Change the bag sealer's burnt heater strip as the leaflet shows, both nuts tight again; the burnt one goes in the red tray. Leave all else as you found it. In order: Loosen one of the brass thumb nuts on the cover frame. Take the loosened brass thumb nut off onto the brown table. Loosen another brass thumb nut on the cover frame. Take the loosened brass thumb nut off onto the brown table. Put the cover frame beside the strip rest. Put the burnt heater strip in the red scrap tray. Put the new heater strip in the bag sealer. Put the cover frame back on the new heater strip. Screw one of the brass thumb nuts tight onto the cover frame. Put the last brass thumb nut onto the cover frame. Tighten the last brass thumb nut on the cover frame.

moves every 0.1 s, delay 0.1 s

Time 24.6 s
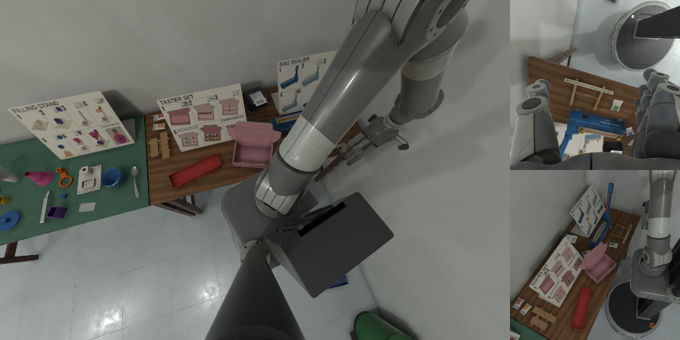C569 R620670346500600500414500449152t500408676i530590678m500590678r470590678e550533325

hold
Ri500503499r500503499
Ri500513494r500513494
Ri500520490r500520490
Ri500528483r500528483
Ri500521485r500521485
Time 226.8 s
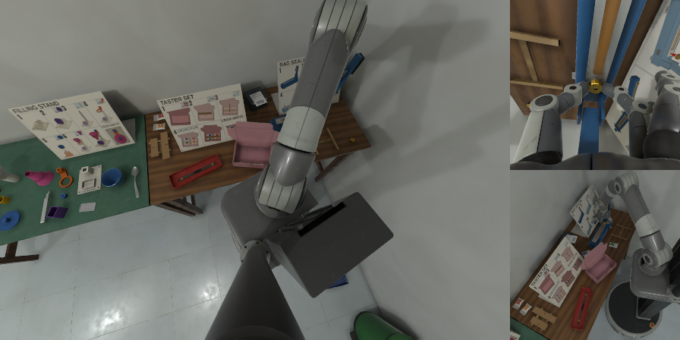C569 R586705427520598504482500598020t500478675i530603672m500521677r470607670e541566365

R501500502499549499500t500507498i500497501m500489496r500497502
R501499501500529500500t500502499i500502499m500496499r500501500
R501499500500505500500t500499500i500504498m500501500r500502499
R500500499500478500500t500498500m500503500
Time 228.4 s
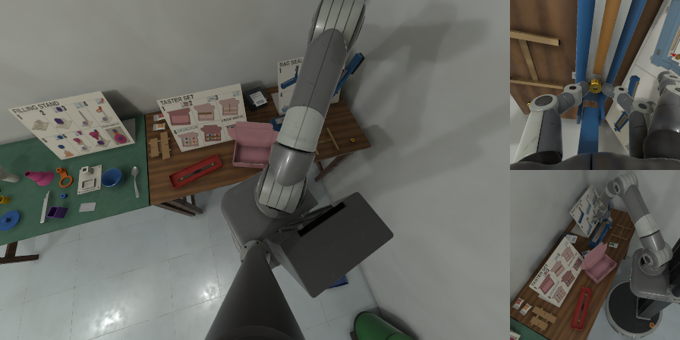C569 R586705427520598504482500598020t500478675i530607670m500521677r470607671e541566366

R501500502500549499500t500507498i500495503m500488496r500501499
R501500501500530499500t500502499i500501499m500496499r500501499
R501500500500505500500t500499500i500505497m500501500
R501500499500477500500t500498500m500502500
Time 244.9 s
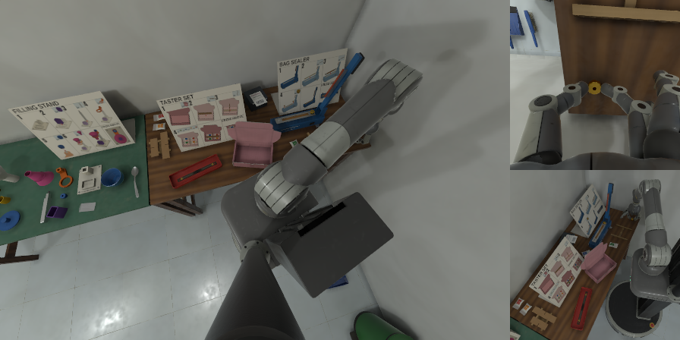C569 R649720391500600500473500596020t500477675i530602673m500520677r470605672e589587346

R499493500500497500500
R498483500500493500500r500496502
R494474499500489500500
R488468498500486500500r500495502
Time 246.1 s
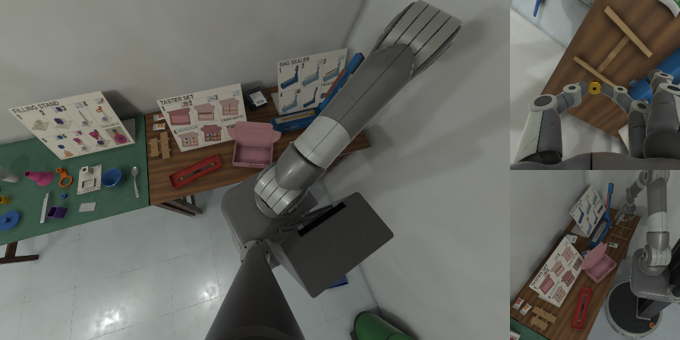C569 R611696389501600501417500556020t500477675i530598675m500520677r470595676e571553338

R442490504499478501500
R441491508499477501500
R443491511500477500500
R444491514500477501500
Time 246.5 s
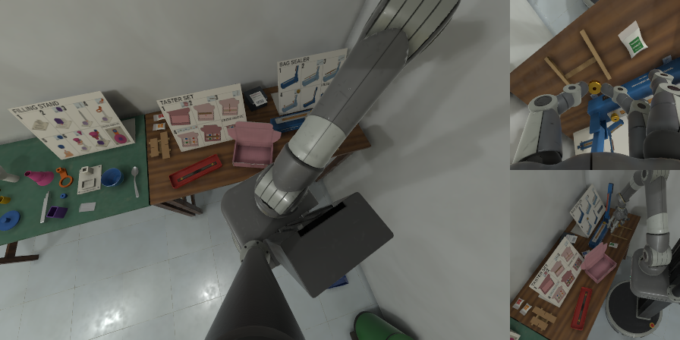C569 R585692392501600500403501524020t500477675i530598675m500520677r470595676e560545337

R444490517499477501500
R446490520499478500500
R446491522500478500500
R447491524500479501500
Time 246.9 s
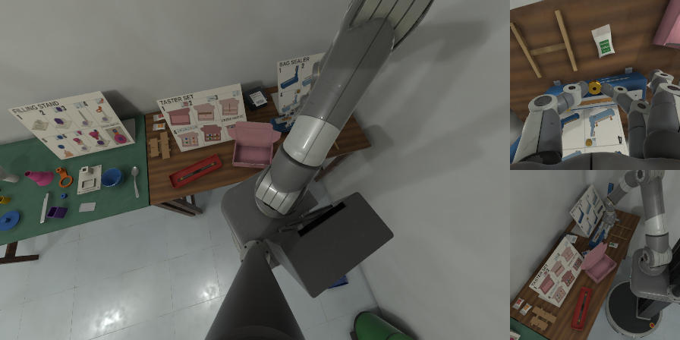C569 R561688401501600500401501488020t500477675i530598675m500520677r470595676e550542340

R452494524500480501500
R457499521500481501500
R465507517500482500500
R473515513500483500500
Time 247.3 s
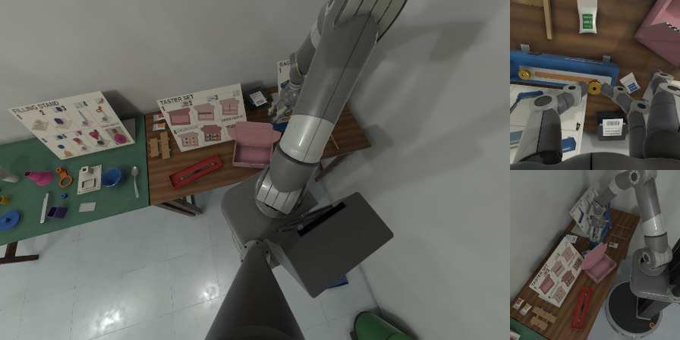C569 R541688410501600500409500459020t500477675i530598675m500520677r470595676e544544346

R481522509500485501500
R490527505500486501500
R496525502501489500500
R499518500501493500500
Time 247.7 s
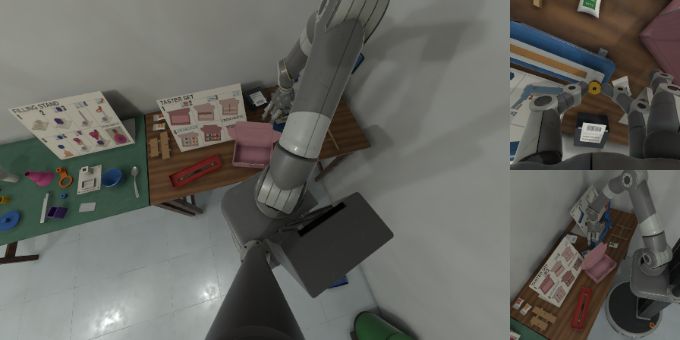C569 R535699413500600500419500441020t500477675i530598675m500520677r470595676e544552353

R500510499500496500500
hold
hold
hold
hold
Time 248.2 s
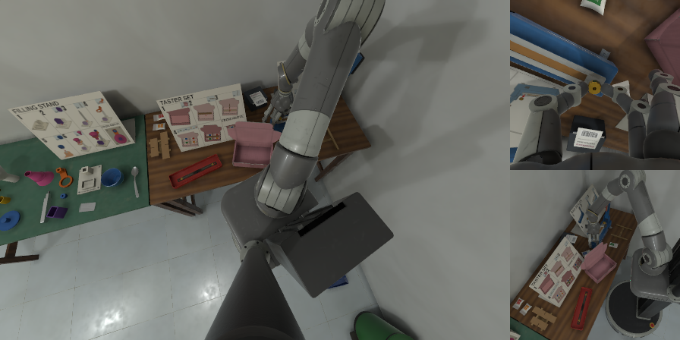C569 R536701413500600500422500438020t500477675i530598675m500520677r470595676e545553355

R500502500
R499505500
R499506500
R500506499
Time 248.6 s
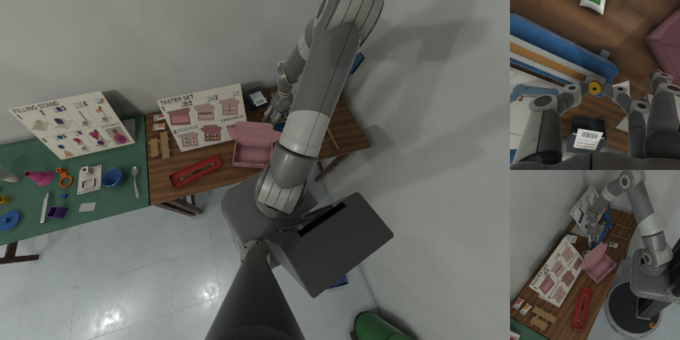C569 R536702413500600500422500438019t500477675i530598675m500519677r470595676e545554355

R500499500
hold
hold
hold
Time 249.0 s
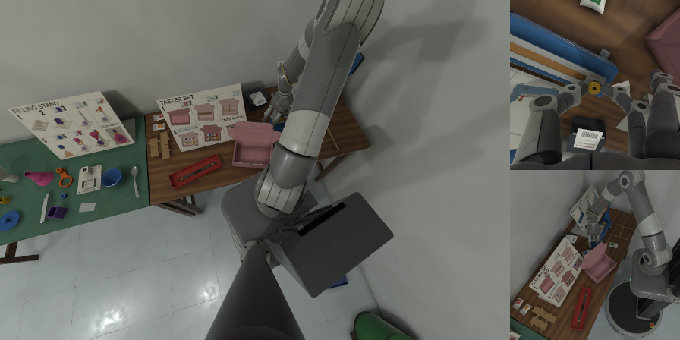C569 R536702413500600500422500438020t500476675i530598675m500519677r470595676e545554355

hold
hold
R500497499501500500500
R501496499
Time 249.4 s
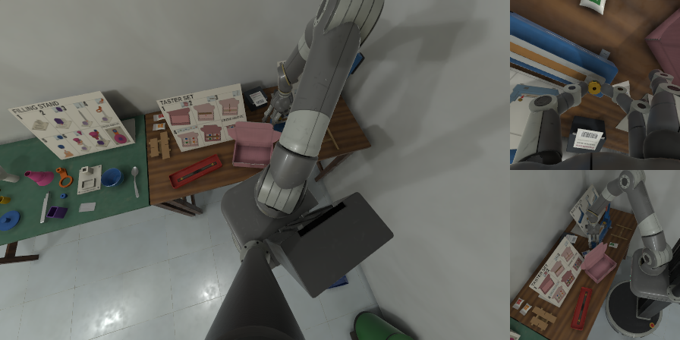C569 R536702413500600500422500438020t500476675i530598675m500519677r470595676e545553355

R501497500
hold
hold
hold
hold
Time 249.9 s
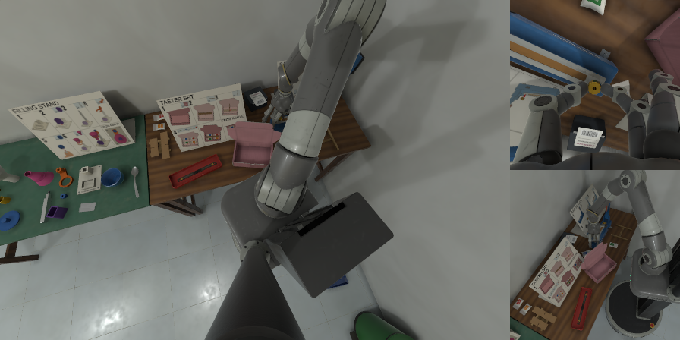C569 R536701413500600500422500438020t500476675i530598675m500519677r470595676e545553354

R500502500
R500504500
R500504500
R500504500
R500506500
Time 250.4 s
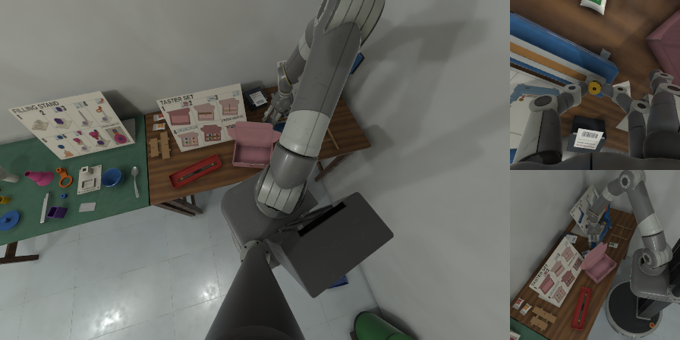C569 R536702413500600500422500438020t500476675i530598675m500519677r470595676e545554355

R500500500
hold
R500500500
hold
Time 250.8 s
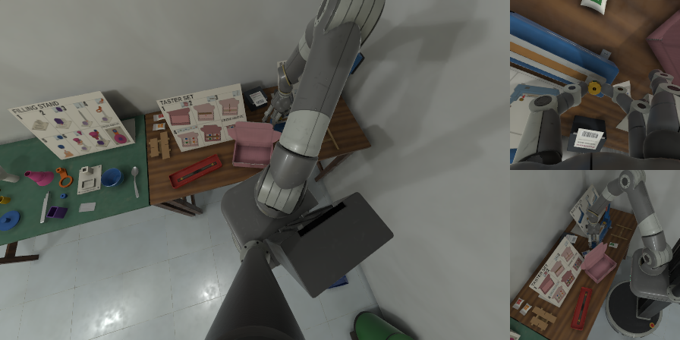C569 R536702413500600500422500438020t500476675i530598675m500519677r470595676e545554355

hold
hold
R500497500
R500495500500500501500
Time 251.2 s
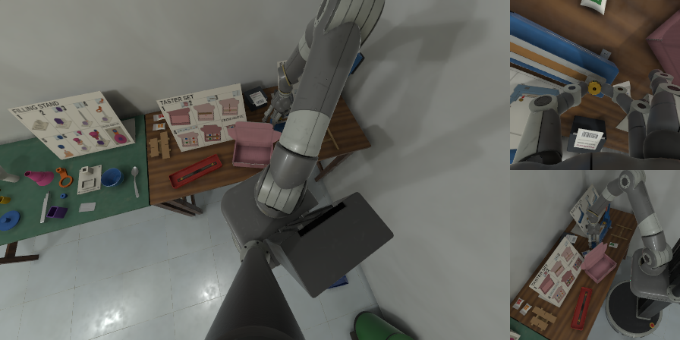C569 R536702413500600500422500438020t500476675i530598675m500519677r470595676e545553355

R500496500
hold
hold
hold
R499501499
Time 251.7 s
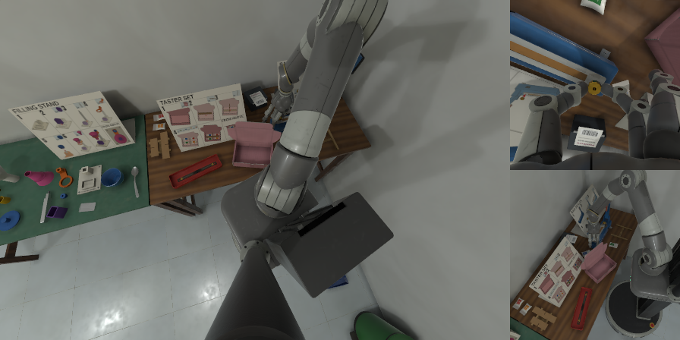C569 R536701413499600500422500438020t500476675i530598675m500519677r470595676e546553354

R498503499
R498505500
R499505500
R500505500
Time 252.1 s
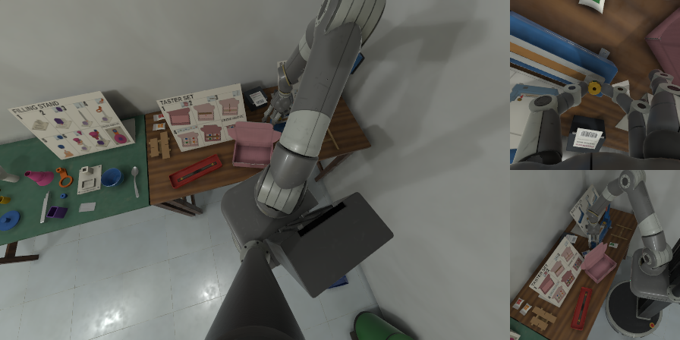C569 R535703413499600500422500438020t500476675i530598675m500519677r470595676e546554355

R500505499
hold
hold
R500500499
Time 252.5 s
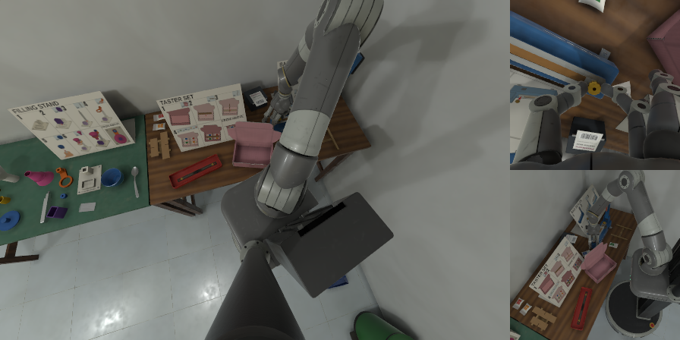C569 R535704413499600500422500438020t500476675i530598675m500519677r470595676e546555356

Rt500511496m500486495r500499500
R500500499499504500500
R500500499499524500500
R501500500500545499500
R501499500500554499500
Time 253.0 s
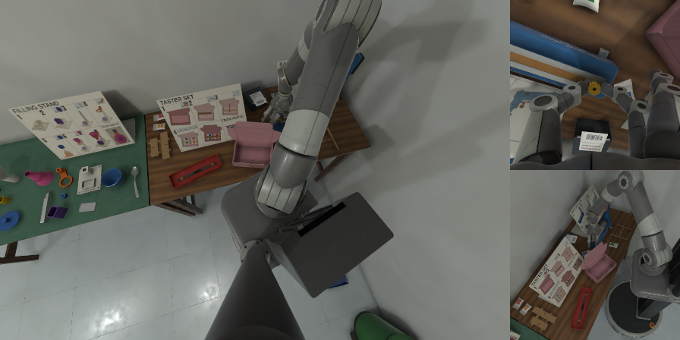C569 R535704413499600500408499460020t500476675i530598675m500519677r470594676e542554357

R500499499500556500500
R500500499500555500500
R501500500500555500500
R500500500500555500500
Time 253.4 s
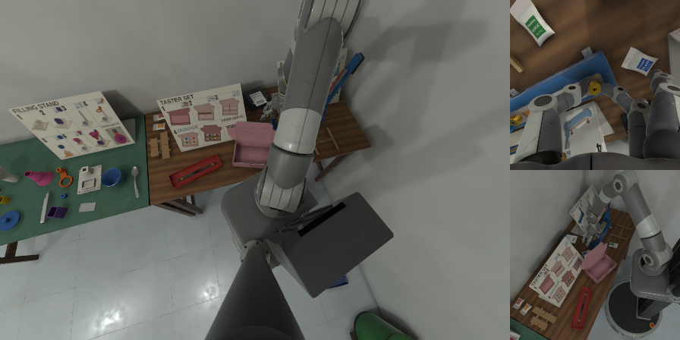C569 R535704413500600500410500544020t500477675i530598675m500520677r470594676e533553358

R500499499499555500500
R501499499499554500500
R500500499500554499500
R500500499500554499500
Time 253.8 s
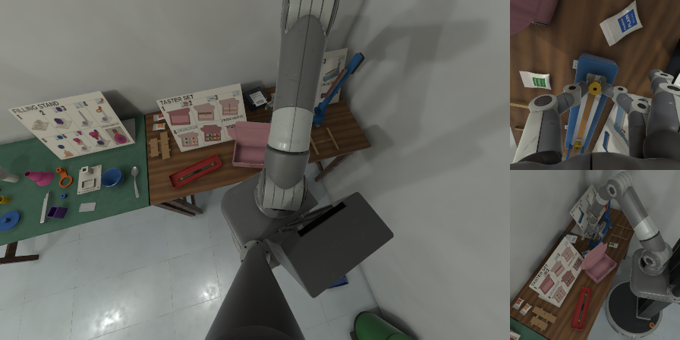C569 R536704413499600500475500597020t500477675i530598675m500520677r470594676e523553359

R500500499500555500500
R500500499500555500500
R500500499500554500500
R500500499500554500500
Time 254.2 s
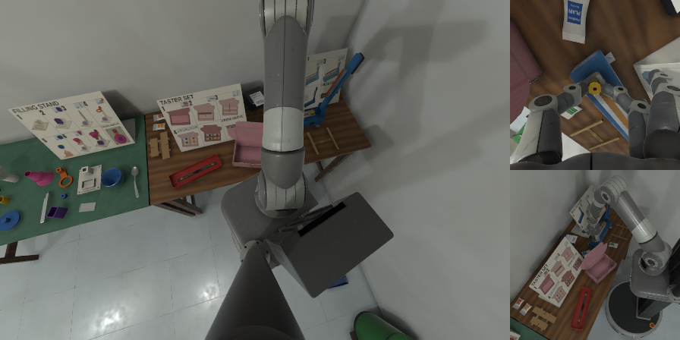C569 R536704413500600500557500582020t500477675i530598675m500520677r470594676e512555360

R500500499500554500500t500509497m500486495
R500500500500554500500
R500500500499555500500
R500500500499555500500
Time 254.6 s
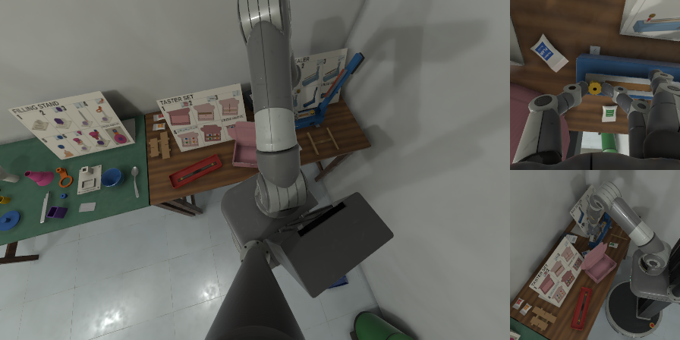C569 R536704413499600500598501521020t500477675i530598675m500520677r470594676e504557361

R500500499500554499500
R500500499500554499500
R500500500500550499500
R500500500500530499500m500487496
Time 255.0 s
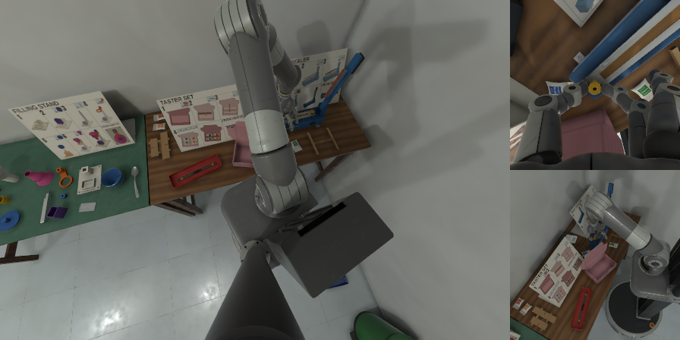C569 R536704413499600500573500432020t500477675i530598675m500520677r470594676e489564362

R500500500500509500500
hold
Rt500508497
Rt500506498m500491497
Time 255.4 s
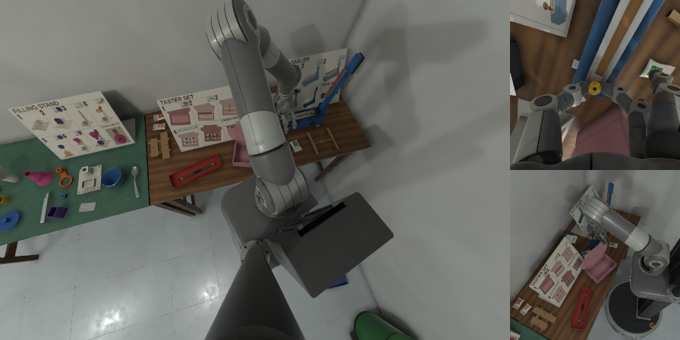C569 R536704413499600500560500420020t500477675i530598675m500520678r470594676e488565362

Rt500502499m500497499
R501499499500496500500t500499500m500501500
R501499499500476500500t500498500m500502500
R501500500500456500500t500498500m500503500
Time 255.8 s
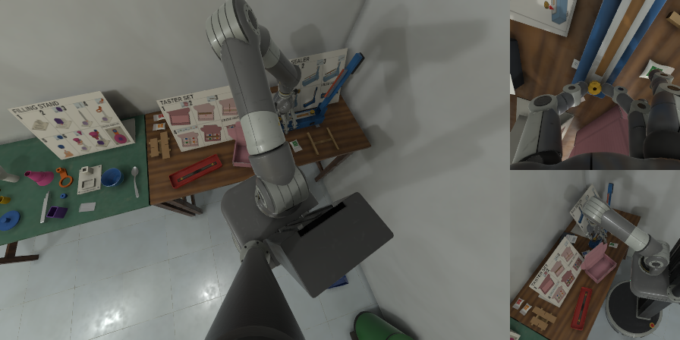C569 R536704413500600500562500422022t500476675i530598675m500521678r470594676e489565362

R501500500500447500500t500498500
R500500500500445500500i500502499m500502500r500502499
R500499500500445500500
R500499500500446501500i500506497m500501500r500507497
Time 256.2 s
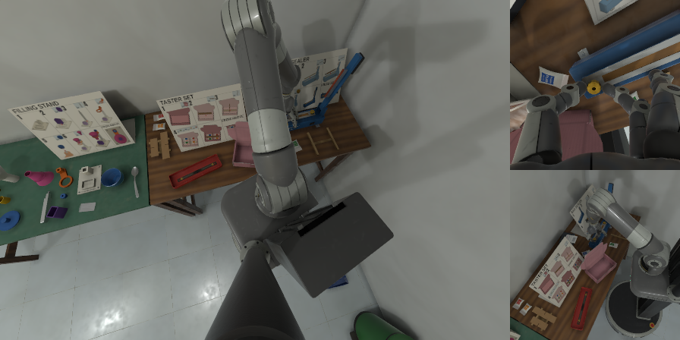C569 R536704413500600500600500498027t500473675i530599675m500524678r470595676e502558362

R500500500500446501500i500514492m500501500r500516492
R500500500500446500500i500514491m500501500r500520489
R499499500500446500500i500511492r500518488
R499500500500446501500t500499500i500505496r500512490
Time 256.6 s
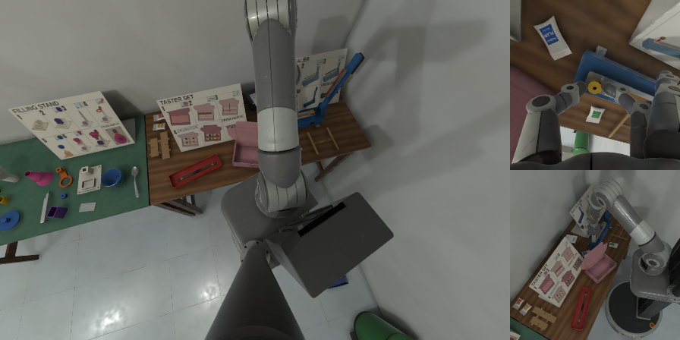C569 R536704413500600500574500567028t500473675i530612668m500525678r470610668e510555361

R500500500500446501500i500507494r500508493
R501500501500446500500i500515488r500506495
R500500500500446500500
R499500500500446500500
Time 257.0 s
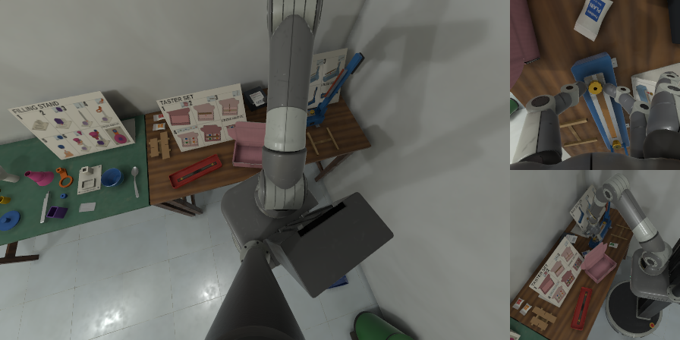C569 R536704413500600500487500599029t500472675i530618663m500525678r470624658e524553359

R500500499500446500500i500505496
R500500499500447500500
R500500500500447501500
R500500500500446501500
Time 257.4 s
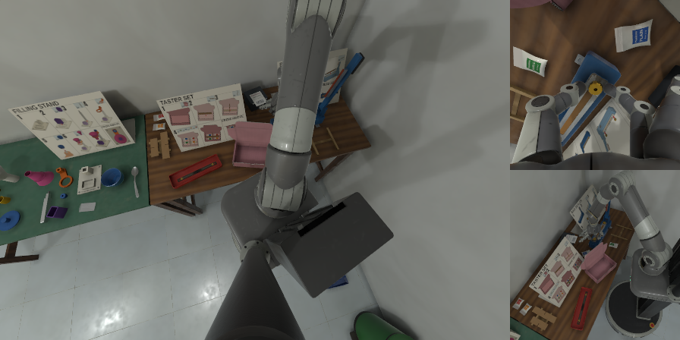C569 R536704413500600500417500556030t500472675i530624657m500525678r470624657e534553358

R501500500500446500500
R500500499500446500500t500503500m500496500
R499500499500446500500t500504500
R500500500500450500500
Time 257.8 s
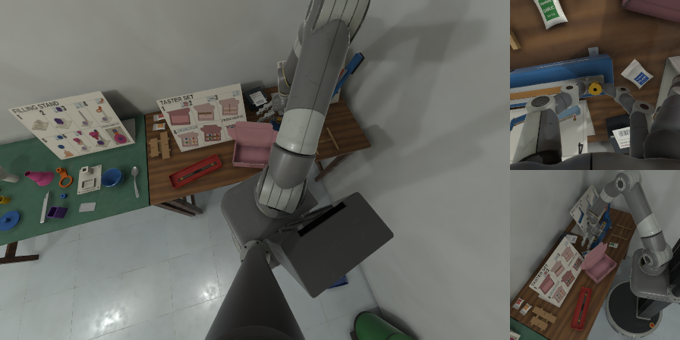C569 R536704413500600500404500474027t500473675i530625657m500523678r470624657e543554356

R500500500500470500500t500501500i500499501m500497499
R500500500500495500500t500504498i500496504m500492497r500495504
R499500500500523500500t500508497i500493506m500485494r500493506
R500500500500545500500t500510496i500492507m500484494r500493506e480496504
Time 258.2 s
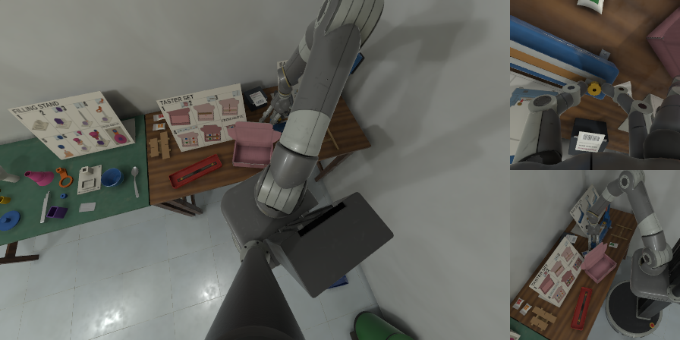C569 R536704413500600500416500446022t500475675i530623658m500521677r470622659e545555356

R500499501500554500500t500510497i500490508r500492506
R500499501500555500500i500493505r500492506
R501499501500555500500i500494504r500492506
R501499501500555499500i500496503r500492505
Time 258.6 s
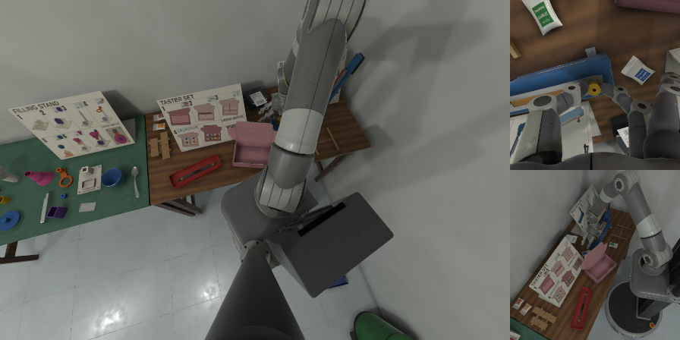C569 R536704413499600500403499526020t500477675i530611668m500520677r470613667e535553358

R501499500500554499500i500495503r500492505
R501499500500554500500r500493504
R502500500500554500500i500498501r500493504
R502500500499554500500i500497502r500494503
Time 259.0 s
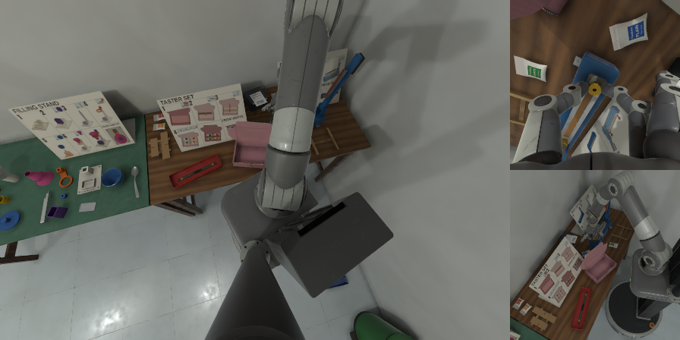C569 R536704413499600500456500590020t500477675i530605672m500520677r470604672e525553359

R501499499499554500500
R502499499500555499500r500496502
R502500498500555499500i500499500r500496502
R501500498500554500500
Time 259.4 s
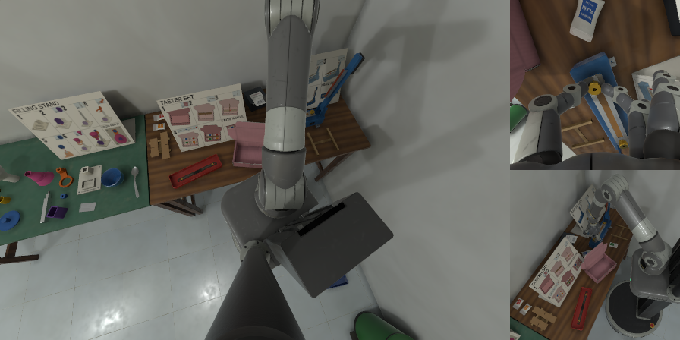C569 R536704413500600500539500592020t500477675i530603673m500520677r470598675e515555360

R501500498500554500500
R501500498499554500500t500510497i500497501m500484495
R501500498499554500500
R501500498500554500500i500495502m500485495r500499500
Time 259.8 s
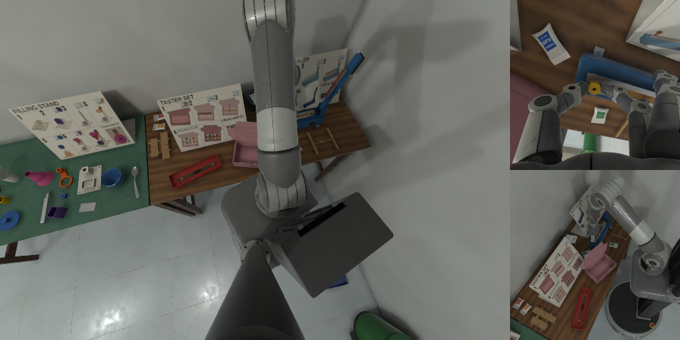C569 R536704413499600500595501531020t500476675i530601674m500519677r470596676e504558362

R500500498500554500500t500510497i500495502m500486495
R500500498499554500500t500509497i500495502m500488496
R500500498499554499500t500508497m500490496
R499500498500550499500t500507498m500491497
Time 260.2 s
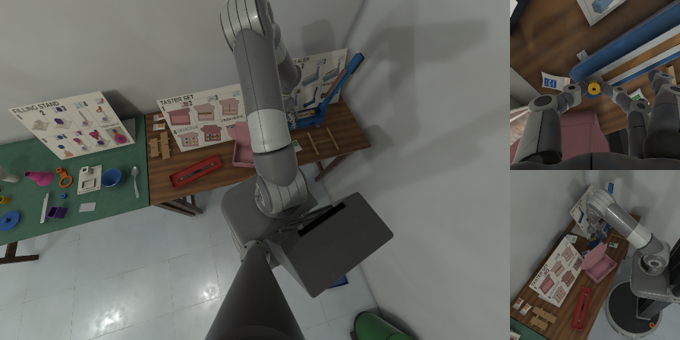C569 R536704413499600500586501448020t500476676i530595676m500519677r470595676e492563362

R499500499500531500500t500506498m500492497
R500500499
Rm500493498
Rm500494498
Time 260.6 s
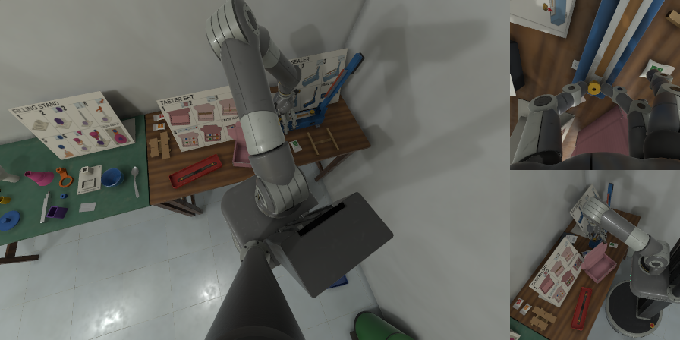C569 R536704413499600500560500420021t500475676i530595676m500519677r470595676e488565362

Rt500504499i500501500m500497499
Rt500501500i500501500m500499500
R500499499500496500500t500499500i500499500m500501500
R500499499500476500500t500498500i500499500m500502500
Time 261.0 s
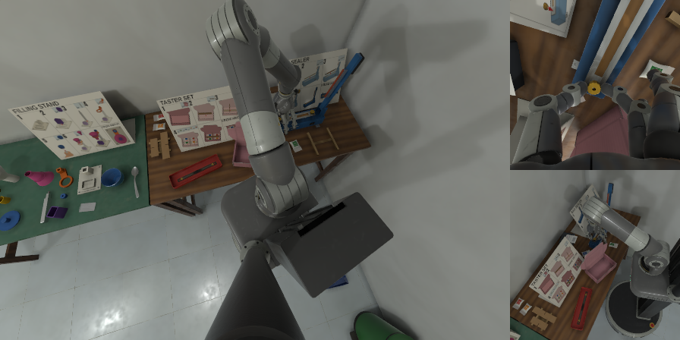C569 R536704413500600500562500422023t500474676i530595676m500520678r470595676e489565362

R500500499500455500500t500497500m500502500
R501500500500446500500
R500499501500445500500m500501500
R500499501500445500500t500500499i500507497m500502500r500507497
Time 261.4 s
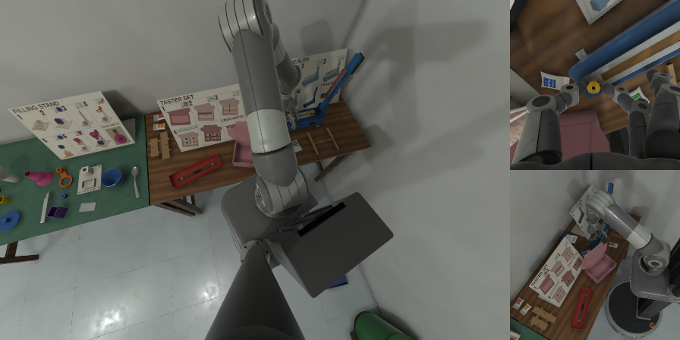C569 R536704413500600500599500488027t500472676i530594676m500522678r470595676e499559362

R500500500500446501500t500501500i500517491m500503500r500516492
R500500501500446501500i500520489r500517490
R500500501500445500500i500518488r500516490
R499499500500445500500i500514490r500513490
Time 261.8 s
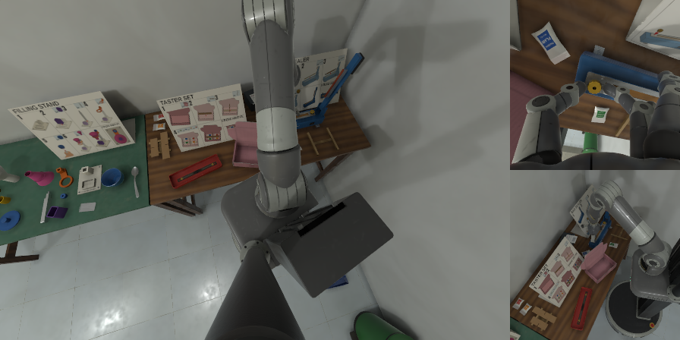C569 R536704413500600500581500559029t500472676i530612667m500525678r470610668e507556361

R500500499500446501500i500509492r500511491
R500500500500446501500i500506495r500505496
R500500500500446500500r500508493
R500500500500446500500r500505496
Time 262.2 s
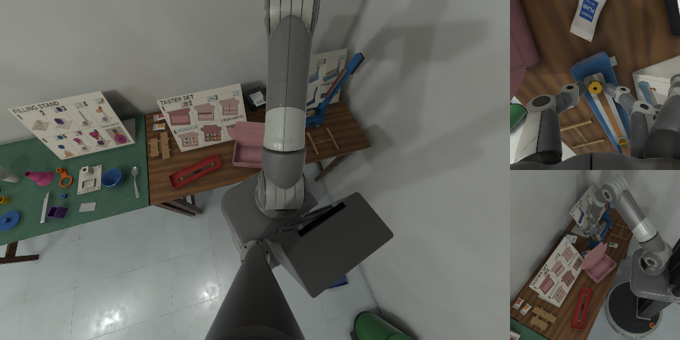C569 R536704413500600500507500600029t500472676i530624658m500525678r470621661e518554360

R500500500500446500500r500503497
R500499500500446500500
R500500499500446500500
R500500499500446500500r500503497
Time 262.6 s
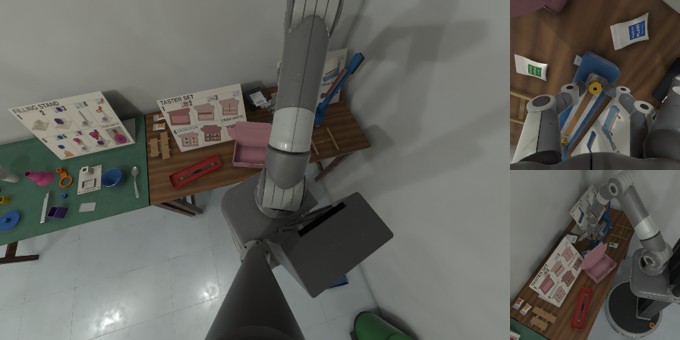C569 R536704413500600500422500563029t500472676i530625657m500525678r470622659e531553358

R500500500500446501500
R500500500500446501500
R500500500500446500500t500504500m500496500r500503497
R499500499500446500500t500503499m500497499r500502498
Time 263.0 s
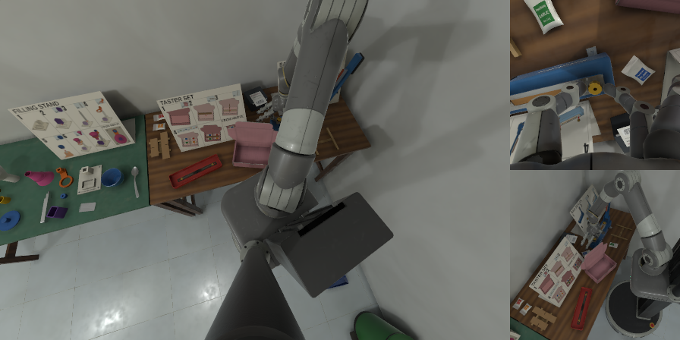C569 R536704413500600500402500482028t500473676i530625657m500524678r470622660e541554357

R500500499500450500500t500506498i500496503m500491497r500499500
R501500500500470500500t500502500i500499500m500498500r500503497
R500500500500495500500t500506498i500497502m500493498r500502498
R499500500500524500500t500509497i500494505m500487496r500499500
